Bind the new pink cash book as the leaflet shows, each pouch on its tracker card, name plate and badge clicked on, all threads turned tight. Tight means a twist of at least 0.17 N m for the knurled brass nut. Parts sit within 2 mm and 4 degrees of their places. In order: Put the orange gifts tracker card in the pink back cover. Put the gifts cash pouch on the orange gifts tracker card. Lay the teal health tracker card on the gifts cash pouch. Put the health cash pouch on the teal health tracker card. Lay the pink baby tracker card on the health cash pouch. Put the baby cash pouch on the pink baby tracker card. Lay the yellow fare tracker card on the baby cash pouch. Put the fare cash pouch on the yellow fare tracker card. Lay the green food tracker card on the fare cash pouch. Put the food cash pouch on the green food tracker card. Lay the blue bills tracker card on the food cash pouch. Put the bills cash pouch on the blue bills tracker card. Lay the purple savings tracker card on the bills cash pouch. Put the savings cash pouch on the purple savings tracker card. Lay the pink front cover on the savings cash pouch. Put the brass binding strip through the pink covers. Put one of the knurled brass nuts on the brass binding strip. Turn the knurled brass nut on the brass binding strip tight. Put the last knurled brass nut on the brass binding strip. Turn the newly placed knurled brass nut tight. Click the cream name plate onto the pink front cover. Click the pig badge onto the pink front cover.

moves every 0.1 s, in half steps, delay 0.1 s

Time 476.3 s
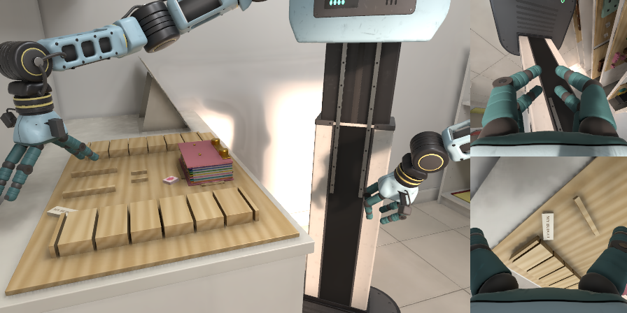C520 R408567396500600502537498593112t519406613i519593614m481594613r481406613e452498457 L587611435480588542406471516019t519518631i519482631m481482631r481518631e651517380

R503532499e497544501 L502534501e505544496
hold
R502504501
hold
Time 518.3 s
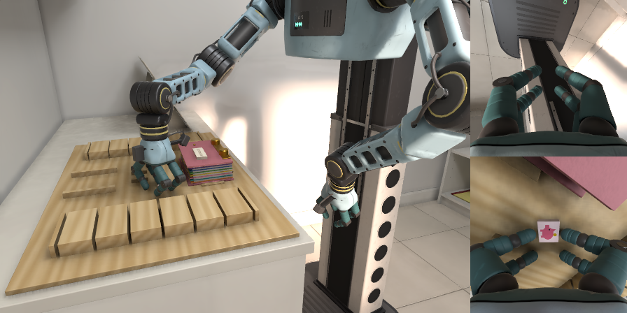C520 R452587421497600498571500430030t519477609i519523609m481523609r481476609e484522492 L565618445512588545439471573019t519518631i519482631m481482631r481518631e578524362

Rt500505500i500495500m500495500r500505500
hold
Rt500505500i500495500m500495500r500505500
Rt500503500m500495500r500505500
R500502502t500499500i500501500m500495500r500505500
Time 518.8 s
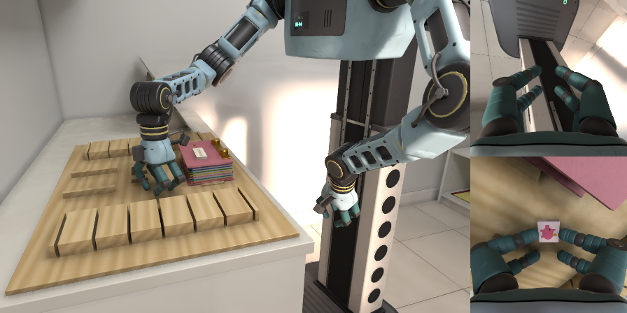C520 R452587421497600498571500430023t519481609i519520609m481519609r481481609e484522492 L565618445512588545439471573019t519518631i519482631m481482631r481518631e578524362

Rm500495500r500505500
Rt500499500m500495500r500505500
R502500502498500500500m500495500r500505500
Rm500495500r500505500
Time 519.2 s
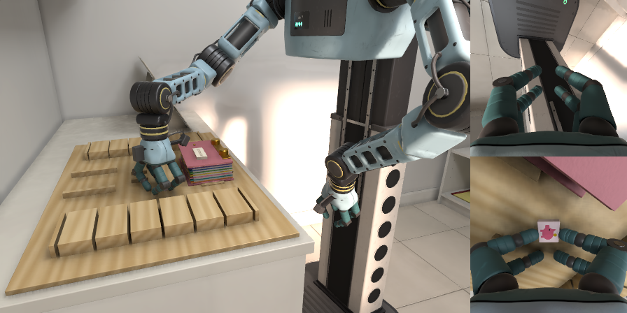C520 R452587421498600498571500430024t519480609i519520609m481513609r481487609e484522492 L565618445512588545439471573019t519518631i519482631m481482631r481518631e578524362

Rm500495500r500505500
Rm500495500r500505500
Rm500495500r500505500
R500502502t500501499i500499499m500499499r500501499
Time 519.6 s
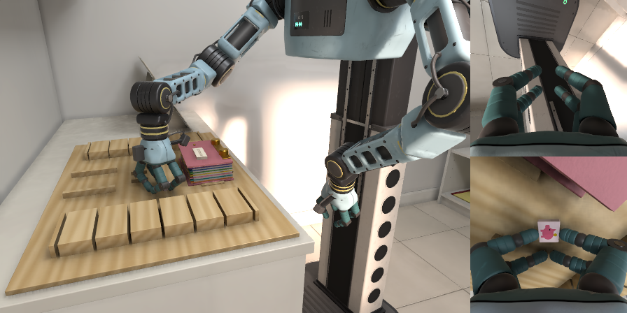C520 R452587421497600497571500430024t519480609i519521609m481508609r481491609e484522492 L565618445512588545439471573019t519518631i519482631m481482631r481518631e578524362

Rt500503498i500496498m500498497r500502497
R500500502i500495498m500498497r500502497
hold
hold
Rm500498499r500502499
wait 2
R500486502
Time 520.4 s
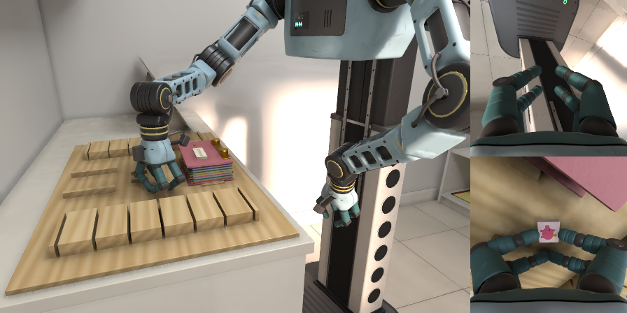C520 R452587421497600497571500430022t519481608i519519608m481506608r481493608e484522492 L565618445512588545439471573019t519518631i519482631m481482631r481518631e578524362

R501472504
R503444506500492500500
R504424512500478500500
R507432527500444500500
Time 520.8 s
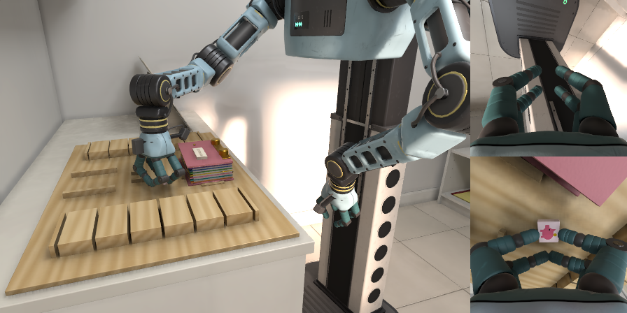C520 R452581421497600497573500432022t519481608i519519608m481506608r481493608e483522494 L565618445512588545439471573019t519518631i519482631m481482631r481518631e578524362

R511454541500412500500
R515476554500386500500
R516488558500372500500
R516492560502368498500
